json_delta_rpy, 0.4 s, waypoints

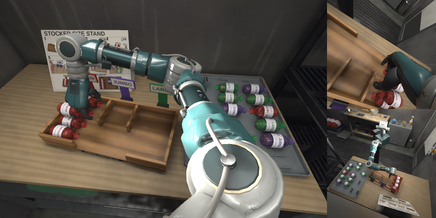R 538 -251 967, 12 -30 -95, -31 90 -32, 40, tips 15 9 125, 15 84 126, 6 44 74, -10 40 66, -21 39 59. Base. Head -55 48. Camera 99 -69 1412, 38 -55 -75, -82 -57 0

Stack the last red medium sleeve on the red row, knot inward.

{"arm": {"position": {"x": -130.8, "y": -79.6, "z": -8.6}, "rotation": {"roll": 1.4, "pitch": 0.9, "yaw": -11.1}, "thumb": {"thumb_x": 0.2, "thumb_y": -0.2, "thumb_z": 0.1}, "index": {"index_x": 0.0, "index_y": -0.7, "index_z": 0.0}, "middle": {"middle_x": 0.0, "middle_y": 0.0, "middle_z": 0.1}, "ring": {"ring_x": -0.1, "ring_y": 0.0, "ring_z": 0.1}, "little": {"little_x": 0.6, "little_y": 0.1, "little_z": -0.5}}, "base": {"forward": -0.1, "left": 0.0, "turn_left": 0.0}, "head": {"pan": 0.1, "tilt": 0.0}}
